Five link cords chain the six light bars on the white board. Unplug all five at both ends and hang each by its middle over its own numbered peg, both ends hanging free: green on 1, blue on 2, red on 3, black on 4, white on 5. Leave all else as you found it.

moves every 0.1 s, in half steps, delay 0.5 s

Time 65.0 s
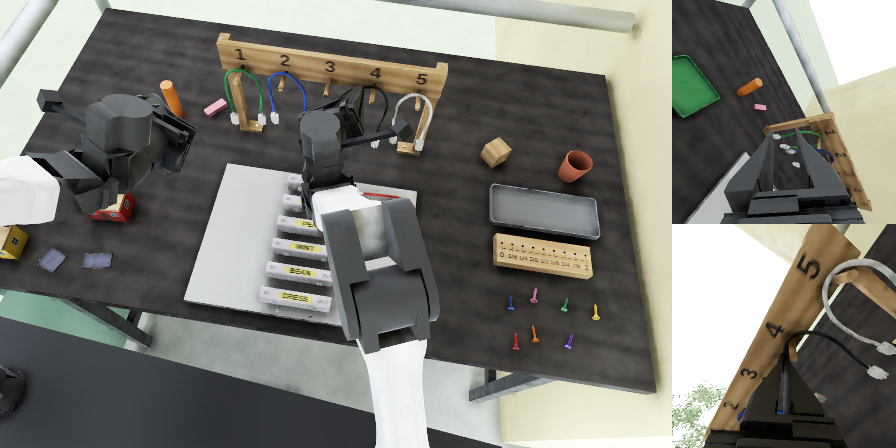C563 R515650396511513598539590483003 L428643378514545588547419534030

hold
hold
hold
hold
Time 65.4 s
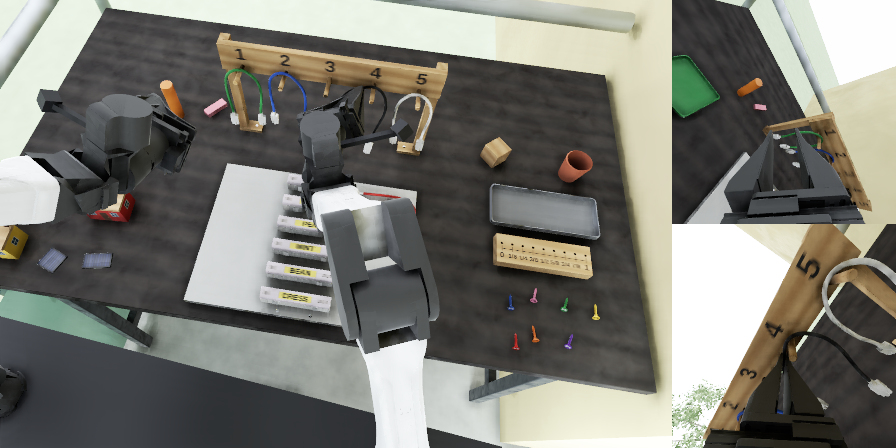C563 R515650396511514598539590483003 L428643378514545588547419534030

hold
hold
hold
hold
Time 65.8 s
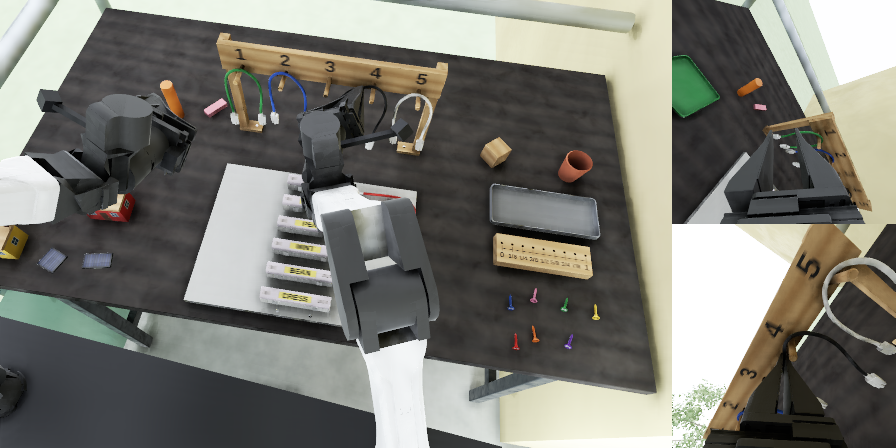C563 R515650396511514598539590483003 L428643378514545588547419534030

hold
hold
hold
hold
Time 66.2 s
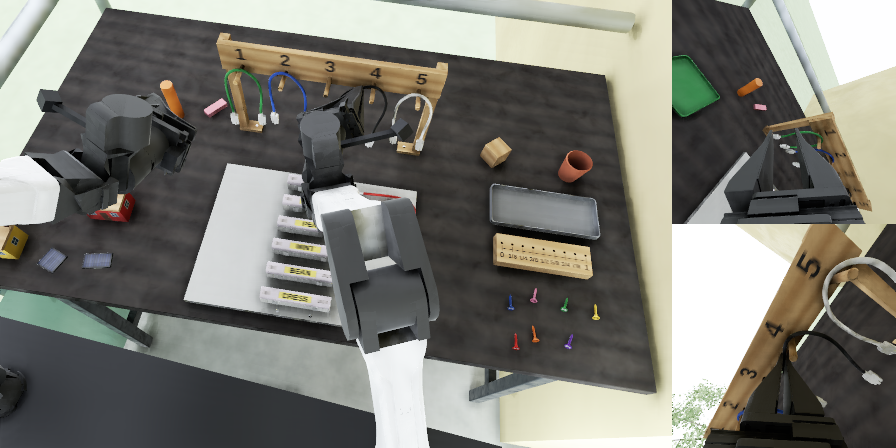C563 R515650396511514598539590483003 L428643378514545588547419534030

hold
hold
hold
R508510503
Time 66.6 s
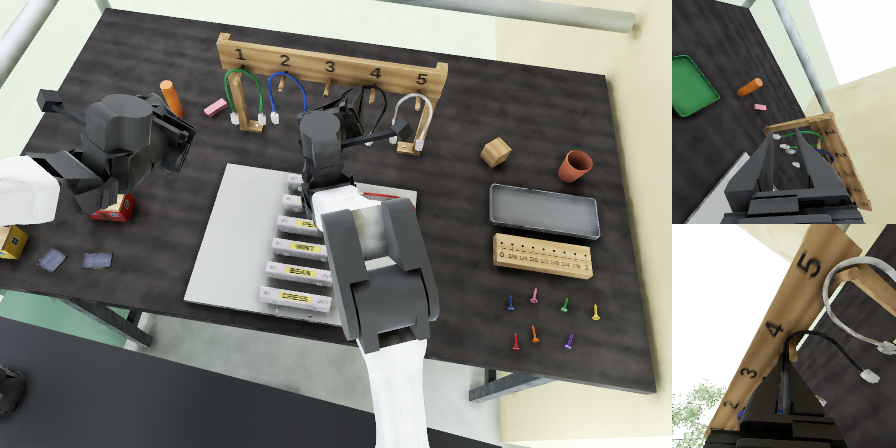C563 R515650396511514598539590483003 L428643378514545588547419534030

hold
hold
hold
hold
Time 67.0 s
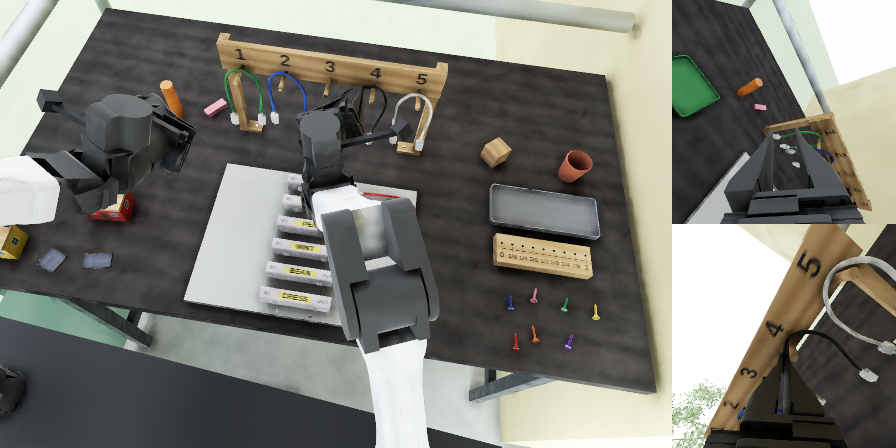C563 R515650396511514599539590483003 L428643378514545588547419534030

R508510503500502498527
hold
hold
hold
hold
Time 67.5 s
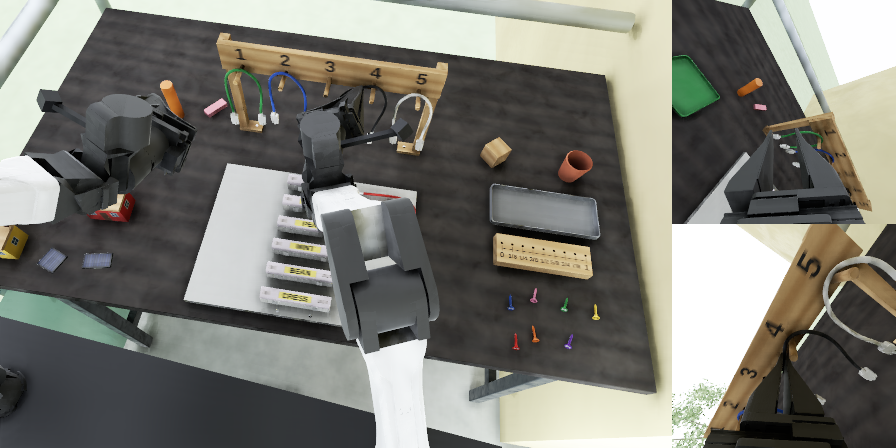C563 R515650396511513599539590483003 L428643378514545588547419534030

hold
hold
hold
R499498486502502500505
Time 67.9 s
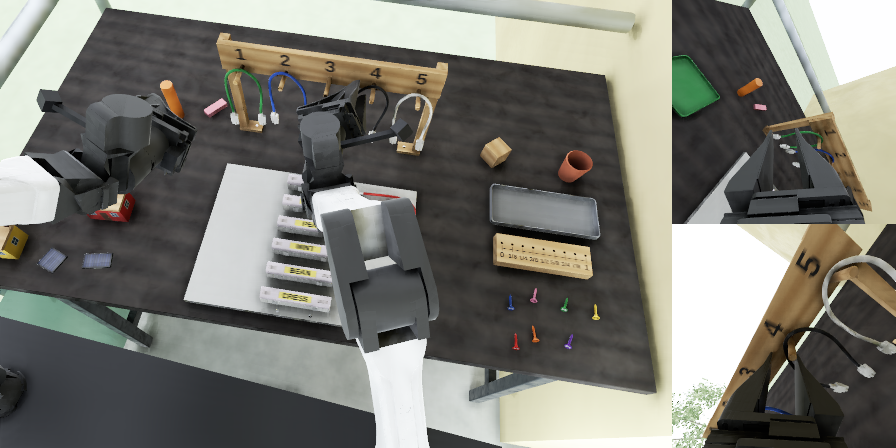C563 R515650396511514598539590483030 L428643378514545588547419534030

R493490464
R492494434498502504500
R491498414491500511500
R497508416478498522500
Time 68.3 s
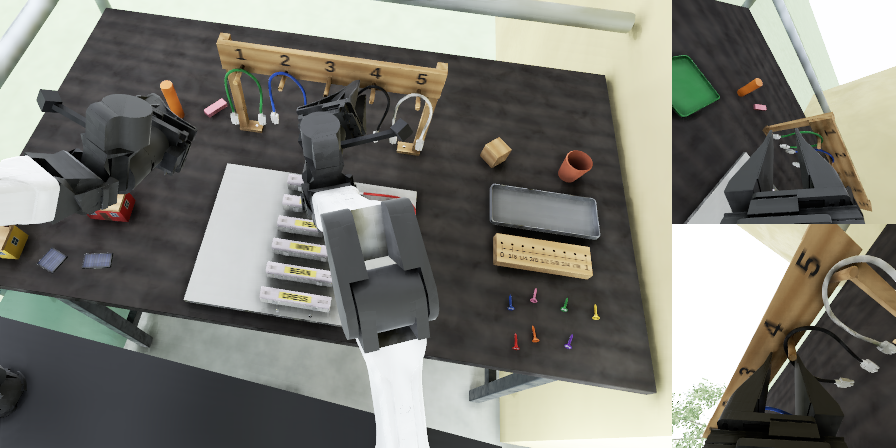C563 R515650396511514598539590483030 L428643378514545588547419534030

R508520431463498531500
R514530451449498540500
R515540463440498547500
R523558466434500548500
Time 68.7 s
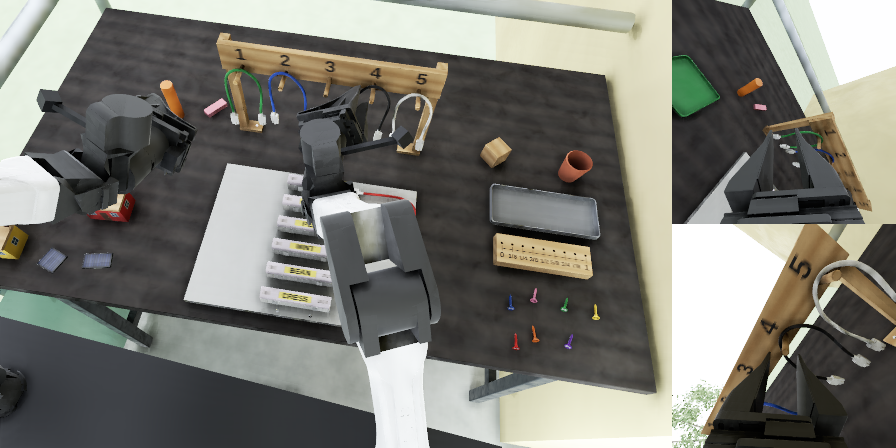C563 R515651391512515598539590482035 L428643378514545588547419534030

R525566468430502548500
R523566464430502550500
R519560466432502552500
R515568467432502550500
